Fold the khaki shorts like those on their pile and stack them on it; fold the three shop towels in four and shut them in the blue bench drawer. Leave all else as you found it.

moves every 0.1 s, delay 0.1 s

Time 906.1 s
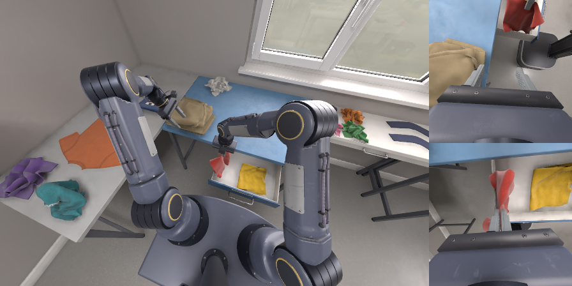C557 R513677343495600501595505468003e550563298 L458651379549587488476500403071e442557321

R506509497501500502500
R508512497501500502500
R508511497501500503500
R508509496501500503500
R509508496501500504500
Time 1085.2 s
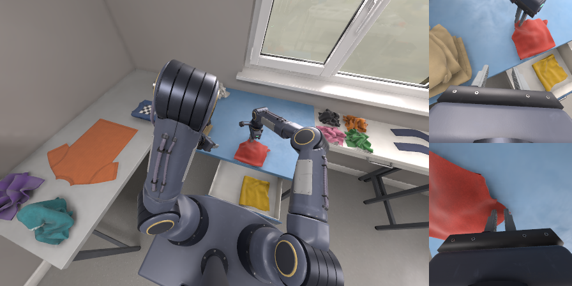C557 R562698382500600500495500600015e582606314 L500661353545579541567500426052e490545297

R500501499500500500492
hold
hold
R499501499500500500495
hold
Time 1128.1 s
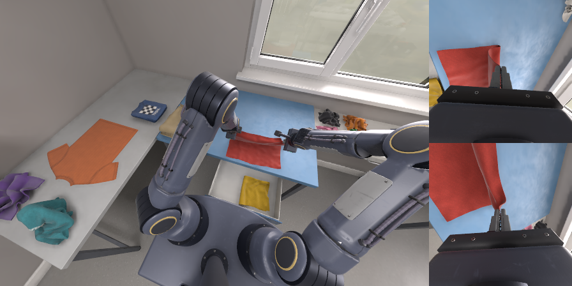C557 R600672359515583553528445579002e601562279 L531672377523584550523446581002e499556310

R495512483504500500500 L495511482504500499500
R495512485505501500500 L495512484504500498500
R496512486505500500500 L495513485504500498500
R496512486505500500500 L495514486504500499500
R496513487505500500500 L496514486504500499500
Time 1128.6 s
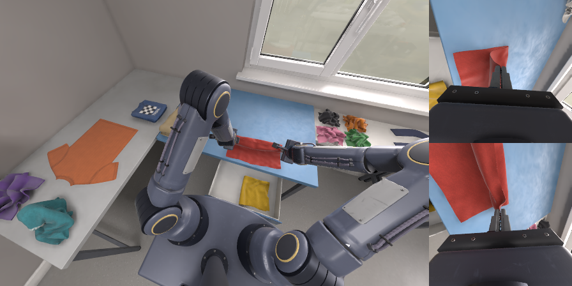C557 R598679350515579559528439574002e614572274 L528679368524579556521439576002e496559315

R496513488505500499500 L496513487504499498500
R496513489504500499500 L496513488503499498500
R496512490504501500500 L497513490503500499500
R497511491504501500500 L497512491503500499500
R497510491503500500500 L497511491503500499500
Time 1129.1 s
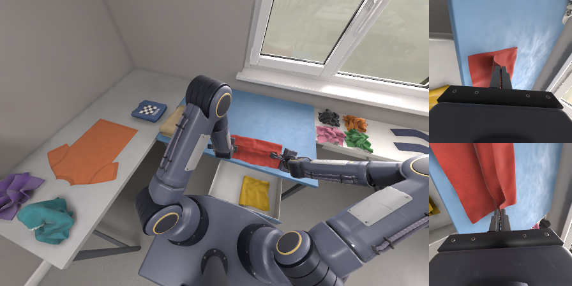C557 R596687345516574565528433569002e623583272 L527686362526575561519434572002e499566321

R497511491502500500500 L496511491
R497511492502500500500e514525493 L497511492502500499500
R497511493503500499500e520536486 L498510493502500499500
R497511494e524546478 L498510494502500499500
R498508495502500500500e523550471 L498509495502500500500
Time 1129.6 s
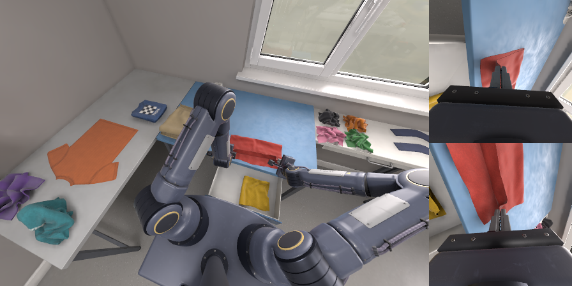C557 R595692341516572568528431566002e629594269 L526692358527572564518431570002e502572324

R500504497e514535478 L498506497
Re504513492
hold
hold
hold
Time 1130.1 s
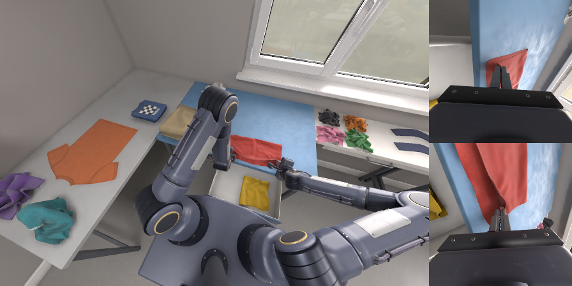C557 R595694340516570569528430565002e636608260 L525694357527571565518430569002e504575325

hold
hold
L499500500
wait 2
L499499500
hold
R499499499500500499510 L499499500500500499507
R499499499500500499507 L499499499
R498498498500500500514 L498499498500500500514
R499498497 L498498497
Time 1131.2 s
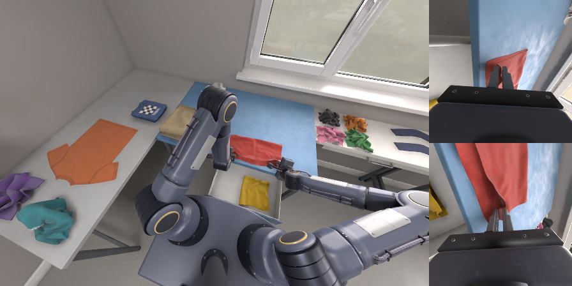C557 R595694340516571569528430565012e636607260 L525694357527571565518430569016e503575325

R499498496500500500512 L497498497501500500508
R499498496e502504495 L496498497
R499497494500500500515 L495498495500500500500
R499496492 L495497493499500500500
R498495490499500500500 L494495491498500500500
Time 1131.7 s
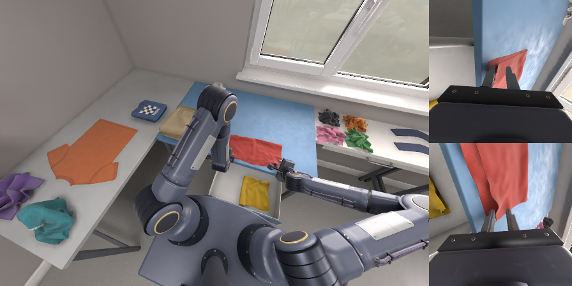C557 R595693337516571569528430565025e636608258 L524693355527571565518430569024e503574325

R497494487498500500500 L492494489498500500500
R497493484498500501500 L491493486498500501503
R497493482497500501500 L490493485497500501500
R498494485 L492494487
L495497494
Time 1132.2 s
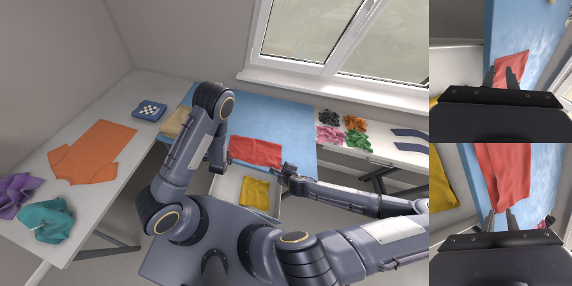C557 R594690329515574566529433568025e637602254 L520690349526574562519433572024e500569323

L498499498500500500503
hold
R499499499
hold
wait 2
R500492503494497501504 L499492500496506502503
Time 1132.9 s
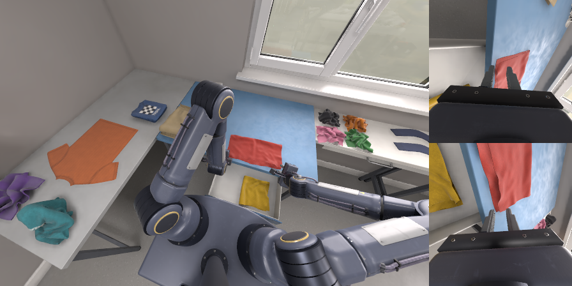C557 R594690329515574566529433568025e637602253 L519690348526574562519433572027e500569323

R501484506489494503508 L499485499492512504505
R501479508488493503500 L498481499490514505500
R501479508487493502504 L499482498491515506508
R501481508488493502500 L500484499492514506500
R501482507490493502504 L499485499493513506503
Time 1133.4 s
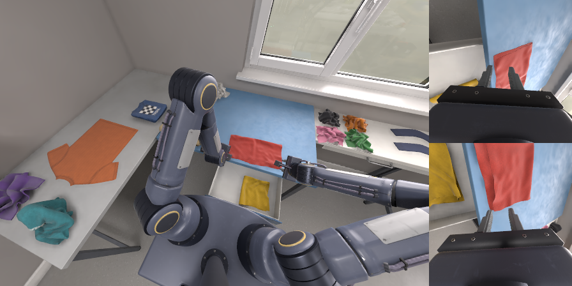C557 R595682332506586551523449583035e623573261 L519683348531584545540446574035e485555318

R502484507491493501500e470468511 L499486500494512505500
R502486508492493500500 L500488499495511505500
R501488508492493501500 L500490499495510506503
R501489507492492501500 L500489499495511506500
R500490507491491500506 L500489499496513506503
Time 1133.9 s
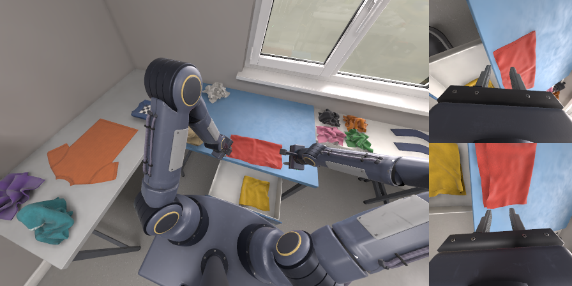C557 R596674337498593538512463592039e616566262 L520676348529591529560459568041e480549312

R499491508491490500500 L499490500496514507500
R500493509492489500500 L500492499497513508500
R500496509493489499500 L501494499498513507500
R500496510494489499500 L502495499498513507503
R498496511495489498500 L503495500498513507500
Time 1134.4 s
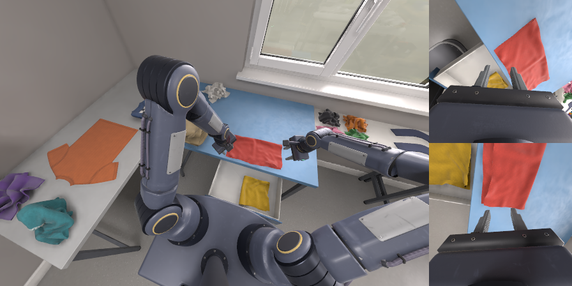C557 R596671342493597523494477597045e620572266 L520672348523596517580472553048e480548309

R498497511495488498504 L506495499499513507500
R497497512494487498500 L507495499500513507500
R496498512494487498505 L508496499500513506503
R494498513495487497500 L510496500501513506500
R493497513496486497505 L512496500502513506500
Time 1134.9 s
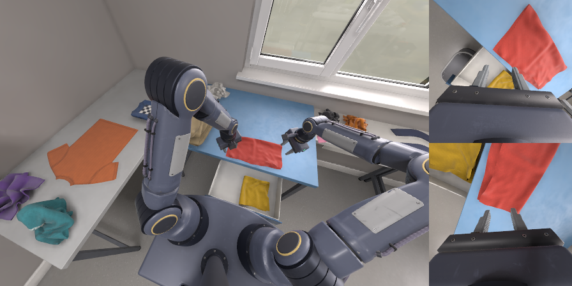C557 R595670349492599511471488595050e618578275 L524670348514598511593483532050e485548307

R492497513497485497500 L513496499502513506500
R492498514497485497500 L514496499503512506503
R491498514497485497500 L514497500503512506500e513504498
R490498515497484497500 L515497500503512505500
R489499515498483497500 L516498501504512504500
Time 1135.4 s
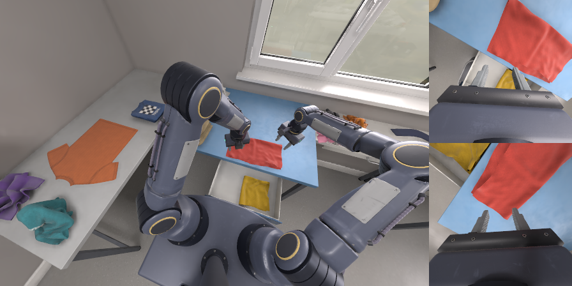C557 R591669356496600502445496583052e614583286 L531668348505599513599494508053e492550305

R490499515499483497504 L517498500505512504500
R490498515500483498500 L518498500505512503500
R489499515500484498500 L517499500504511502503
R492500509500490499500 L510499500503508502500
hold
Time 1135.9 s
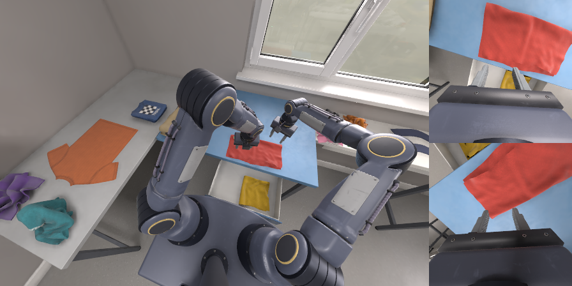C557 R586669365500600500422500563056e608588293 L541668348503598520599500487053e499552302

R500498499500499500500
hold
R499499500
hold
hold
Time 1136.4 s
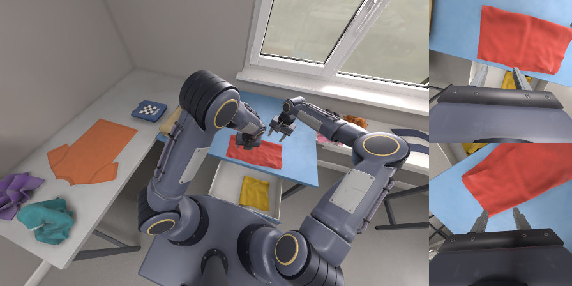C557 R586669365499600500421500562056e608588293 L541667349502598521599501485056e499552302

hold
R488509507500493500500 L511509497498502500500
R477518515499485500500 L523519495495503500497
R474521517499483501500 L526523496495504501500
R476520516499485501497 L524522496496504500500
R478519514500486500500 L522521495496504500500
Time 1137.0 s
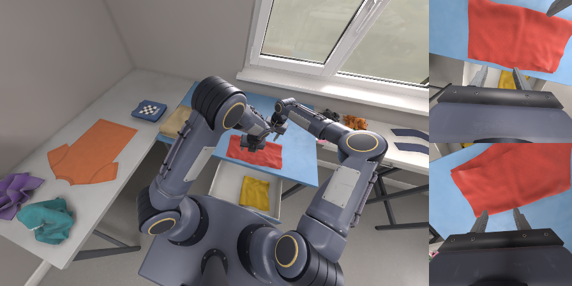C557 R579675370499600498412500548056e603594300 L548674347502599515598501482056e504558306

R480519512500487500500 L519520496496503500500
R484518510500490500500 L515519497497502500500
R487518508499492500500 L512519497498502500500
R491517505500494500500e492519508 L508519497499502500500
R494517503500496500500 L505518498
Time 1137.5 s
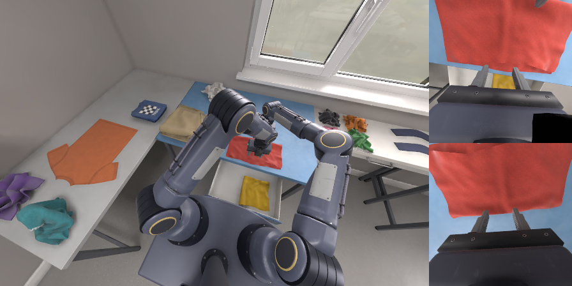C557 R569687377499600496404500527053e594605309 L559686345502600509597500476053e513570312

R497517501 L502518499
R498516500 L500517500500500500500
R499514499 L499516500
R500512499 L499513500
R499509499 L499510499
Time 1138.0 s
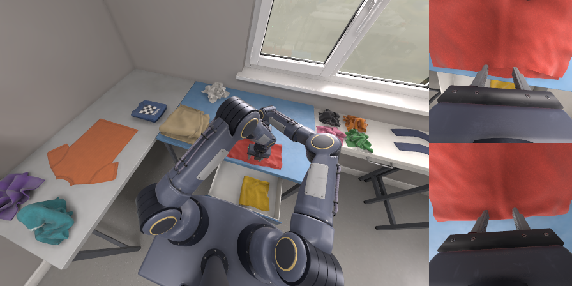C557 R568695378499600496403500525053e593611310 L560696345502600508597501476053e517577314

R499506499 L499506499
R499504499500500500497 L499504499
R500502499500500500509 L499503500500500500497
R499501499 L499501500500500500496
L499501499500500500508
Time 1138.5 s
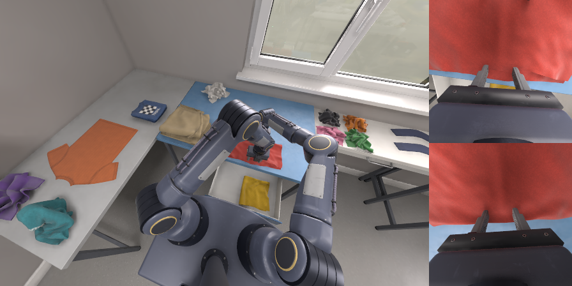C557 R568698378499600496403500525053e592612310 L560699345502600509597501476053e518578314

hold
hold
hold
hold
hold
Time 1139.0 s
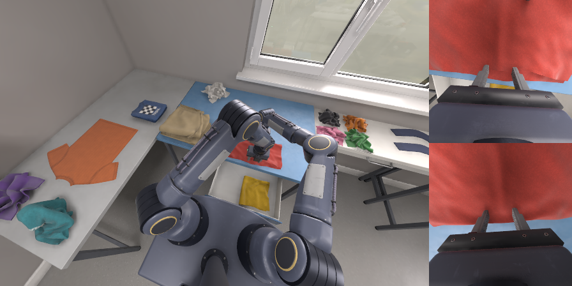C557 R568698378499600496403500525052e592612310 L560699345502600509597500476051e518578314

hold
R500500499500500500496 L499501499500500500497
hold
hold
R499500499
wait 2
R499500499500500500496 L499501499500500500496
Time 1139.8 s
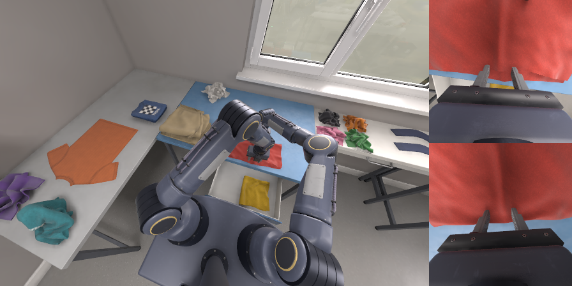C557 R568698378499600496403500525048e592612310 L560699345502600509597500476048e518578314

hold
hold
hold
R499500499500500500497 L499501499500500500496
hold
R499500499500500500497
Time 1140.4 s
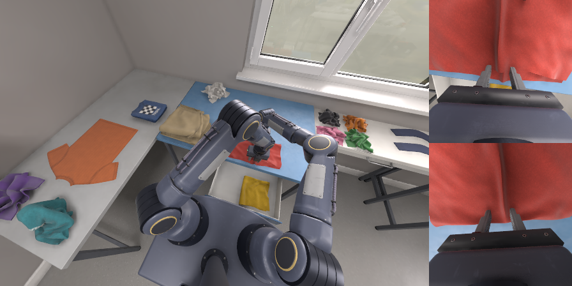C557 R568698378499600496403500525041e592612310 L560699345502600509597501476041e518578314

hold
R499500499500500500497 L499501499500500500496
hold
hold
hold
R500500499500500500497 L498501499500500500497
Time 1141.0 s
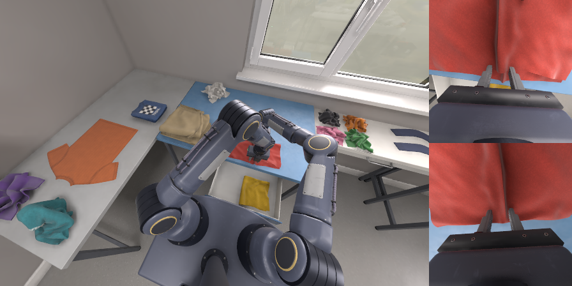C557 R568698378499600496403500525036e592612310 L560699345502600509597501476037e518578314

L498501499500500500497
L499501499500500500497
hold
R499500499500500500497 L499501499500500500497
hold
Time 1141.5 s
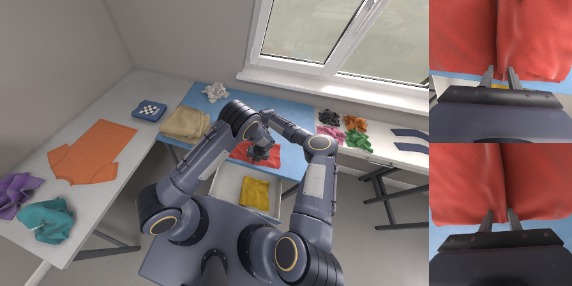C557 R568698378499600496403500525030e593612310 L560699345502600509597501476028e518578314

hold
hold
R499500499500500500496 L499501499500500500497
hold
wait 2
R499500500500500500496 L499501499500500500497
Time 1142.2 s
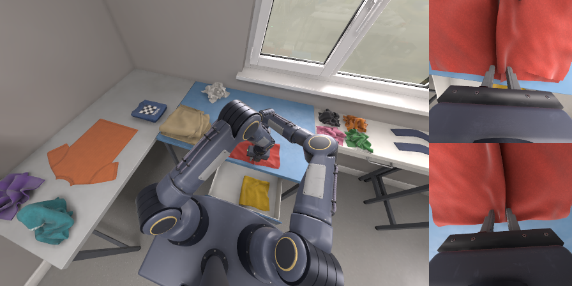C557 R568698378499600496403500525026e592612310 L560699345502600509597501476026e518578314

hold
L498501499500500500497
hold
R500500499500500500496 L499501499500500500497
hold
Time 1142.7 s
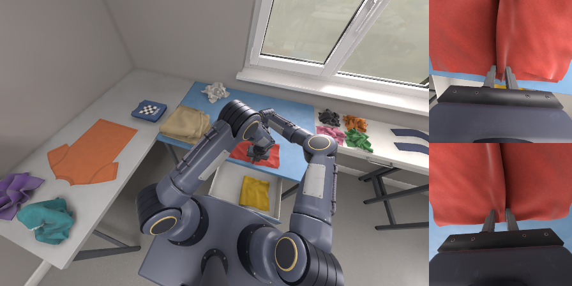C557 R568698378499600496403500525019e592612311 L560699346502600509597501476018e518578314

hold
hold
R499500499500500500496 L498501499500500500497
hold
hold
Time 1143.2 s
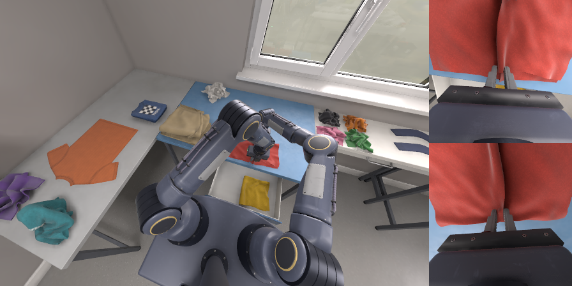C557 R568698378499600496403500525015e592612310 L560699346502600509597500476015e518578314

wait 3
R500500499500500500492 L499501499500500500492
R500500499500500500492 L499501499500500500492
R499500500500500500492 L498501499500500500492
hold
R500500499 L498501499499500500495
L498501499499500500495
L498501499500500500495
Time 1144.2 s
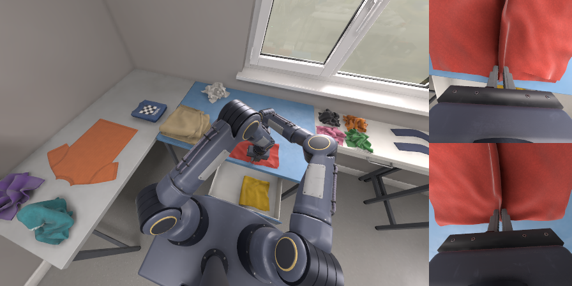C557 R568698378499600496403500525006e592612310 L560699346502600508597500476011e517578315

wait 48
L499500498
hold
hold
L498500499
hold
hold
hold
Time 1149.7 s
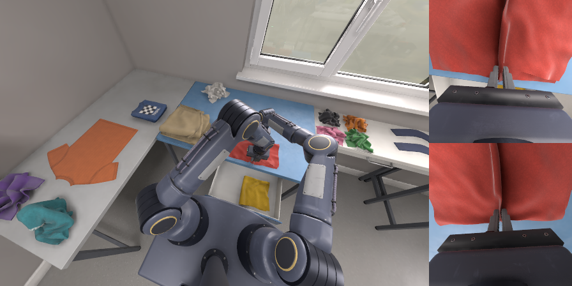C557 R568698378499600496403500525006e592612310 L560699345502600509597500476010e517578314

R500499500
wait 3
L499499499
R499499499501500500500
R499499499501500500495
hold
hold
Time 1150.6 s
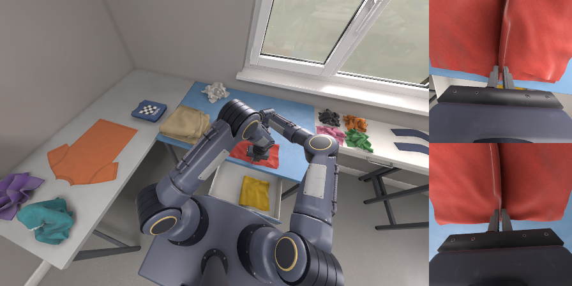C557 R568698378499600496403500525003e593612310 L560698345502600509597500476009e517578314

hold
hold
hold
hold
hold
hold
L499499499
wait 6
L499498499
hold
hold
hold
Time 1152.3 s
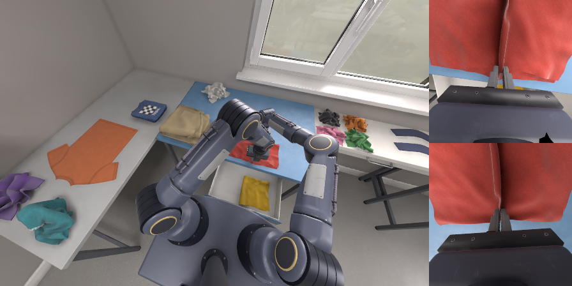C557 R568698378499600496403500525003e593612310 L560698345502600509597500476009e517578314

L500500499500500500506
L501500499500500500510
L502499499
L501499499500500500508
L500499499
L500499499
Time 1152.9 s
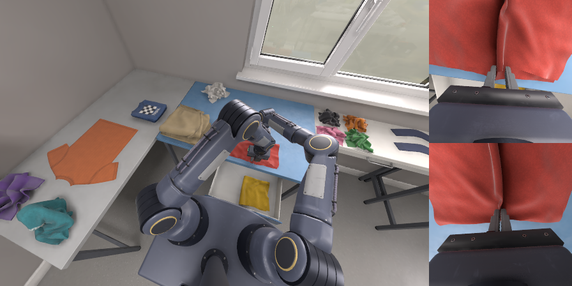C557 R568698378499600497403500525003e593612310 L560698345502600508597500476019e518578314

L500500499
hold
L499501500
L499501500
L499501499
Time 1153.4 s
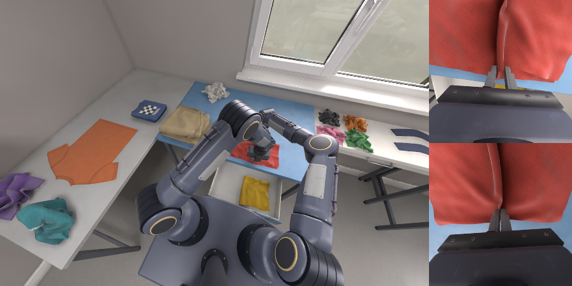C557 R568698378499600497403500525003e593612310 L561699345502600508597500476017e518579314

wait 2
L499501499500500500491
L499501499500500500491
L499501499500500500491
hold
L499501499500500500492
L499501499500500500495
hold
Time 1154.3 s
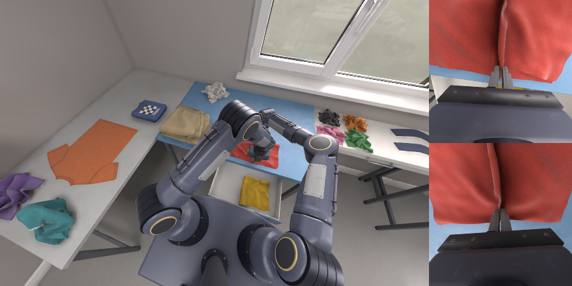C557 R568698378499600497403500525003e593612310 L561699345502600508597500476003e518579314

hold
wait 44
R500497499 L499498499
R500495499 L499495499
R499493500 L499493499
R499491500 L499492499
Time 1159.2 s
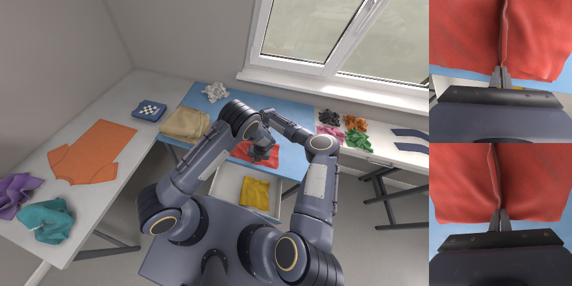C557 R568697378499600497403500525003e593611310 L561697345502600508597500476003e518578314

R499490499 L499491499
R500490499 L500489499
R500490499 L500488499500501500500
R499488499 L499488500
R499486499500501500500 L498487500500501500500
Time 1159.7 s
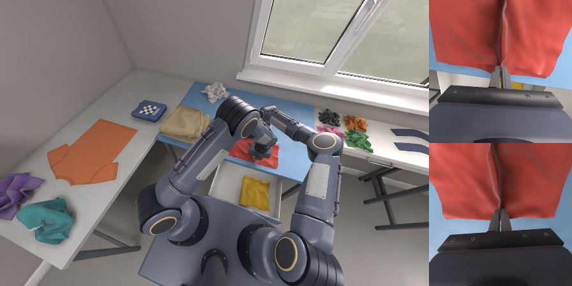C557 R568691378499600497403500525003e593607309 L561692345502600508597500475003e515574313

R500486499500502500500 L499485499500501500500
R500485499500502500500 L499485499500502500500
R500484499500502500500 L498484499500502500500
R499483499500502500500 L498483499500502500500
R499483499500502500500 L498483499500502500500
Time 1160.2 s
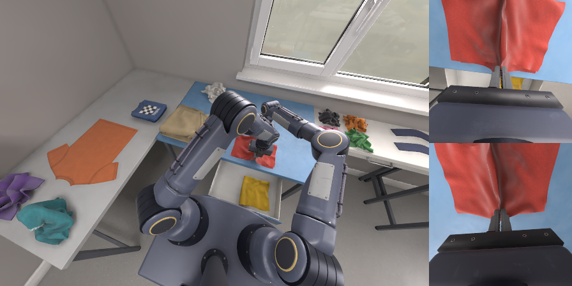C557 R568683377498600497404499528003e594603308 L560684345502600508596500472003e512569311

R500482499500502500500 L498483499500502500500
R500482498500502500500e502495498 L498482499500502500500
R500482498 L498482499500502500500
R500483499500501499500 L498483499
R499483499 L497483499
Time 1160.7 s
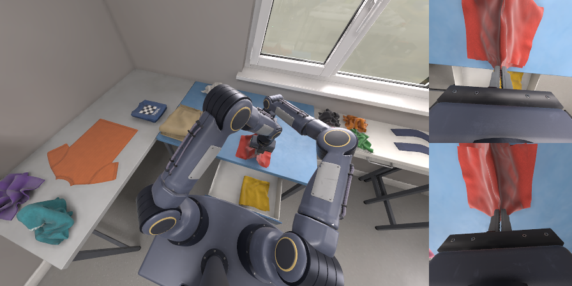C557 R569674377499600497405500531003e595598307 L560675345503600508595500469003e508563310

R498483499 L497483500
R498482499 L497482499
R497483499 L497482499
R498482499 L496482500
R497482500 L495482500
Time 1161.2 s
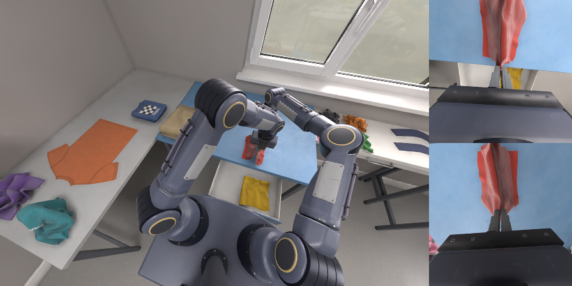C557 R568665377499600497405500531003e594593306 L558665345503600508595500469003e504558308

R497481500 L495482500
R496481500 L495482500
R496481500 L495482500
R496483499 L495483500
R498489499 L497489500
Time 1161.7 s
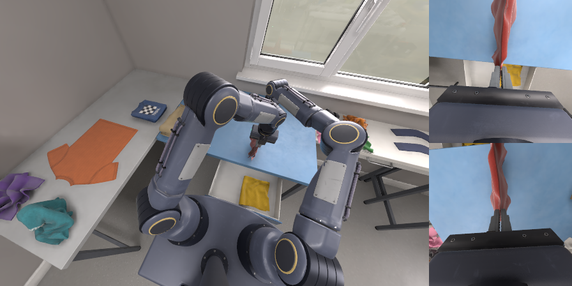C557 R567656377499600497405500531003e592589305 L556656345503600508595500469003e499554306

hold
hold
hold
hold
R499499499
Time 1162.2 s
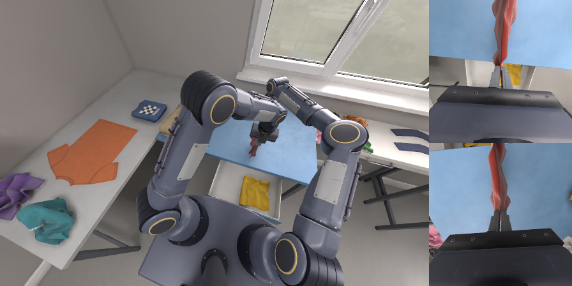C557 R567655377499600497405500531003e592589305 L556655346503600508595500469003e498554306

hold
hold
hold
hold
hold
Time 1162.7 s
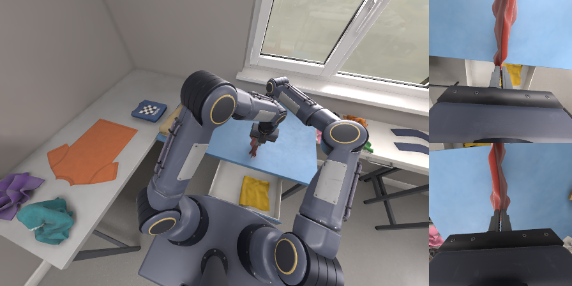C557 R566655377499600497405500531003e592589305 L556655346503600508595500469003e498554306

hold
hold
hold
hold
hold
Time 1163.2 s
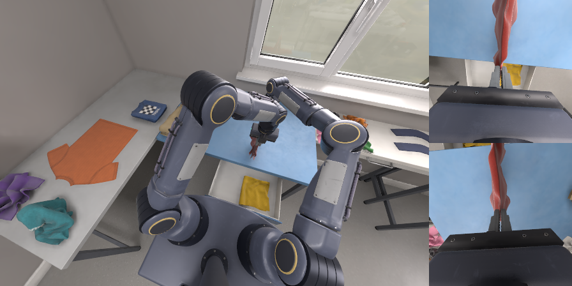C557 R566655377499600497405500531003e592589305 L556655346503600508595500469003e498554306

hold
hold
B496501500
B484505501
B469509501
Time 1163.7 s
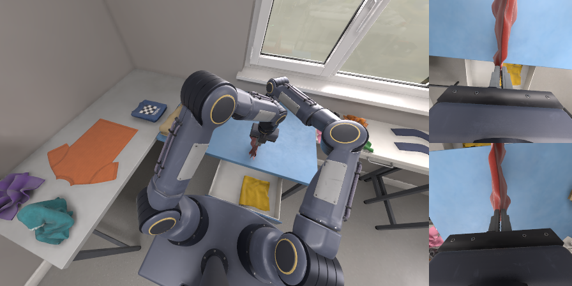C557 R566655377499600496405500531003e590588304 L555656345502600508595500469003e497554304

B459512502
R498498497500500500500 B455513502
B460511502
R500501501 B473508501
B488503501
